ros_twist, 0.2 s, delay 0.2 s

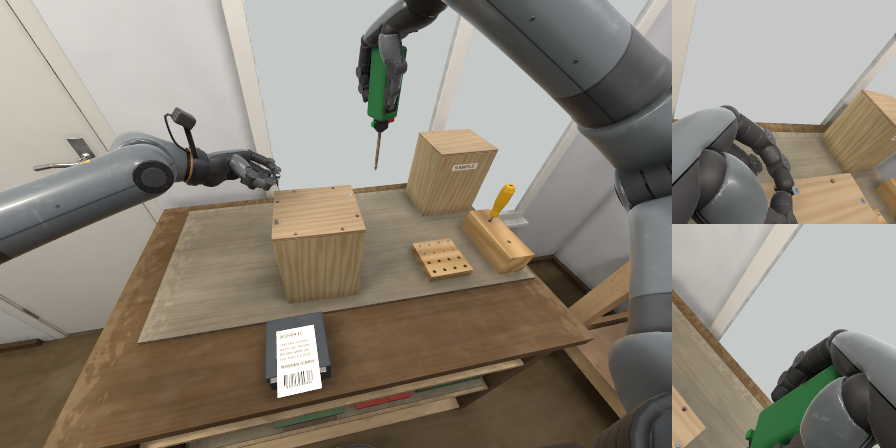R 581 -146 447, 2 -2 -100, 96 29 1, 35, tips 10 21 123, 26 70 124, 6 74 124, -15 75 121. L 577 48 295, -20 -85 -49, -98 12 18, 0, tips 17 -38 108, 24 -52 110, 6 -44 65, -13 -42 58. Base. Head -8 43. Camera 133 -11 575, 73 -10 -68, -14 -99 0

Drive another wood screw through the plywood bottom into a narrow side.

right_twist: {linear: {x: 0.000, y: 0.000, z: 0.000}, angular: {x: 0.00, y: 0.00, z: 0.00}}
right_gripper: {position: 0.020}
right_thumb: {thumb_x: 0.000, thumb_y: 0.000, thumb_z: 0.000}
right_index: {index_x: 0.000, index_y: 0.000, index_z: 0.000}
right_middle: {middle_x: 0.000, middle_y: 0.000, middle_z: 0.000}
right_ring: {ring_x: 0.000, ring_y: 0.000, ring_z: 0.000}
left_twist: {linear: {x: -0.006, y: 0.007, z: -0.052}, angular: {x: -0.29, y: 0.23, z: 0.14}}
left_gripper: {position: 0.000}
left_thumb: {thumb_x: 0.000, thumb_y: 0.000, thumb_z: 0.000}
left_index: {index_x: 0.000, index_y: 0.000, index_z: 0.000}
left_middle: {middle_x: 0.000, middle_y: 0.000, middle_z: 0.000}
left_ring: {ring_x: 0.000, ring_y: 0.000, ring_z: 0.000}
cmd_vel: {linear: {x: 0.000, y: 0.000}, angular: {z: 0.00}}
head: {pan: 0.00, tilt: 0.00}
